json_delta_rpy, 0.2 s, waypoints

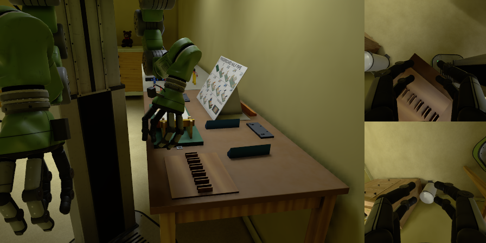R 467 -378 993, 31 -14 -94, -67 67 -33, 37, tips 18 -27 147, 18 26 146, -18 26 146, -18 -27 147. L 320 -30 938, 0 -45 -89, -100 0 0, 46, tips 18 31 146, 18 -31 146, -18 -31 146, -18 31 146. Base. Camera 816 -457 1259, -63 68 -37, 73 68 0

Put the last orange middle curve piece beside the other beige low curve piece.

{"right": {"position": {"x": -0.4, "y": 0.8, "z": 0.6}, "rotation": {"roll": -0.1, "pitch": 0.0, "yaw": 0.0}, "index": {"index_x": 0.0, "index_y": -0.5, "index_z": 0.2}, "middle": {"middle_x": 0.0, "middle_y": 0.1, "middle_z": -0.1}, "ring": {"ring_x": 0.0, "ring_y": 0.1, "ring_z": 0.1}}, "left": {"position": {"x": -0.4, "y": 0.8, "z": 0.2}, "rotation": {"roll": -0.1, "pitch": 0.0, "yaw": 0.0}, "grip": 0.37, "thumb": {"thumb_x": 0.0, "thumb_y": 0.0, "thumb_z": 0.1}, "index": {"index_x": 0.0, "index_y": -0.4, "index_z": 0.1}, "middle": {"middle_x": 0.0, "middle_y": -0.4, "middle_z": 0.1}, "ring": {"ring_x": 0.0, "ring_y": 0.4, "ring_z": 0.1}}, "base": {"forward": 0.0, "left": 0.1, "turn_left": 0.0}}
